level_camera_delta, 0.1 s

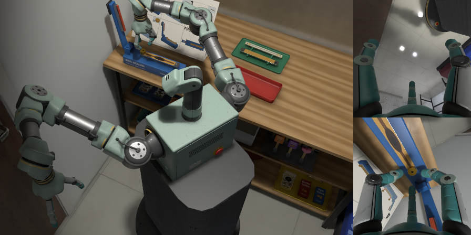R -148 1261 1369, 0 100 -1, -100 0 -8, 44, tips 0 -30 146, 26 15 146, -26 15 147. L -367 1137 517, 0 100 0, 82 0 57, 142, tips 0 82 147, 71 -41 147, -71 -41 147. Camera 2187, 1 80 59, 100 -1 0

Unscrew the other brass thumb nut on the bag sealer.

R497506503501509501499t500500501i500500500m500500500 L501500500500500500500
